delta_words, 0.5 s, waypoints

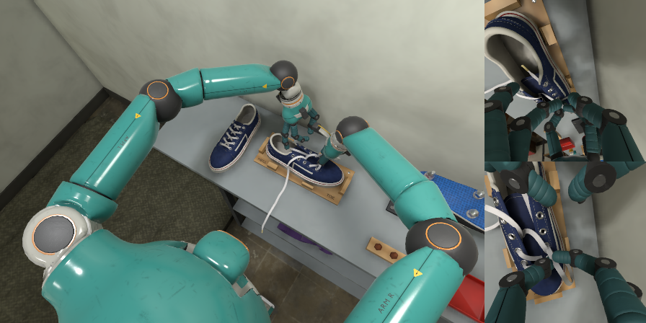R 179 820 406, -5 96 27, 63 -17 76, 15, tips 0 -17 145, 12 -8 133, -12 37 146. L 116 777 453, 32 93 -16, 80 -18 57, 37, tips 0 12 146, 12 -72 147, -12 -11 147. Base. Camera 1693, -9 90 42, 99 10 0

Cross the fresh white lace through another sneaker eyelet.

R right 0 close 1t500501500i500500500m500501500 L left 53 down 12 near 17 tipaway 5 cw 7 tipleft 9 close 1t500500500i500500501m500500500 B500500500
